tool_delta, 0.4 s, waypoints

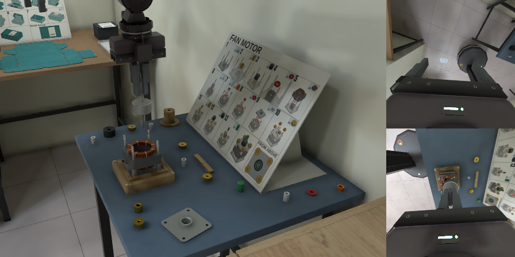R -118 330 838, 0 100 1, 90 -1 44, 8. L -517 236 1339, 0 100 0, 66 0 -75, 110. Base. Camera 546, 0 46 89, 100 0 0

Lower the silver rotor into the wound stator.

R477485542500499500492 L501500500500500500500 B500500500
